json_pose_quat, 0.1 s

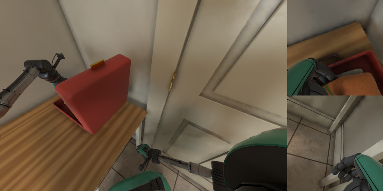R 312 -102 431, -12 4 -99, 92 39 -9, 59, tips 15 10 124, 21 84 126, 4 84 125, -13 85 121, -27 86 109. L 681 220 852, -12 -59 -80, -61 -59 52, 15, tips 14 -32 124, 21 -62 125, 4 -62 125, -12 -61 121, -28 -63 109. Base. Head -17 38. Camera 145 -26 1279, 66 -23 -72, -29 -96 4
{"right": {"position": [0.312, -0.102, 0.431], "rotation": [0.061, -0.551, -0.832, 0.016], "gripper": 0.059, "thumb": [0.015, 0.010, 0.124], "index": [0.021, 0.084, 0.126], "middle": [0.004, 0.084, 0.125], "ring": [-0.013, 0.085, 0.121], "little": [-0.027, 0.086, 0.109]}, "left": {"position": [0.681, 0.220, 0.852], "rotation": [0.312, 0.891, -0.325, 0.049], "gripper": 0.015, "thumb": [0.014, -0.032, 0.124], "index": [0.021, -0.062, 0.125], "middle": [0.004, -0.062, 0.125], "ring": [-0.012, -0.061, 0.121], "little": [-0.028, -0.063, 0.109]}, "base": [0.000, 0.000, 0.000], "head": [-0.301, 0.660]}

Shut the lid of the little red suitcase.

{"right": {"gripper": 0.060, "thumb": [0.015, 0.009, 0.124], "little": [-0.027, 0.087, 0.109]}, "left": {"position": [0.680, 0.217, 0.855], "rotation": [0.313, 0.891, -0.325, 0.049], "gripper": 0.023, "thumb": [0.015, -0.029, 0.124], "index": [0.021, -0.065, 0.125], "middle": [0.004, -0.065, 0.125], "ring": [-0.012, -0.066, 0.121], "little": [-0.028, -0.067, 0.109]}, "head": [-0.298, 0.661]}
